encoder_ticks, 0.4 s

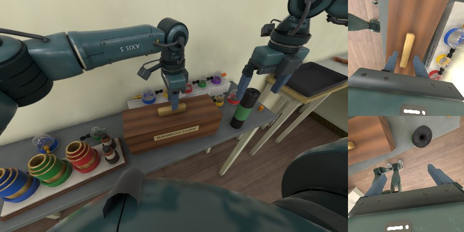R joints -15 113 27 120 -65 88 -141, 348 -339 252, 0 0 -100, -2 -100 0, 110. L joints 99 -7 -93 68 -80 89 -15, 452 -111 177, 0 0 -100, 100 2 0, 42. Torso joints 416. Base. Camera 106 -21 493, 65 -18 -74, -26 -96 0
1876,3335,2360,3413,1307,3049,448,110,3171,1970,984,2820,1133,3063,1883,42,416,0,0,2048

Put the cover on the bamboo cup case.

1876,3335,2360,3413,1307,3049,449,110,3139,1972,961,2828,1111,3032,1887,42,416,0,0,2048
